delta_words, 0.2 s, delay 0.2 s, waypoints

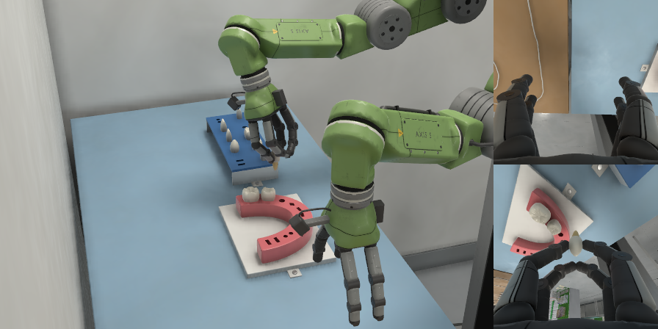R 57 721 1274, 31 93 -20, 56 -1 83, 16, tips 18 -16 146, 18 16 146, -18 6 142, -18 -6 142. L 136 689 820, 0 100 0, -27 0 96, 126, tips 18 74 147, 18 -74 147, -18 -74 147, -18 74 147. Base. Camera 1677, -1 51 86, 100 2 0

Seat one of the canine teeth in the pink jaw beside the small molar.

R right 13 down 22 near 52 ccw 7 close 15t500511496i500485494m500497499r500504499 L right 0 cw 1 B500501500
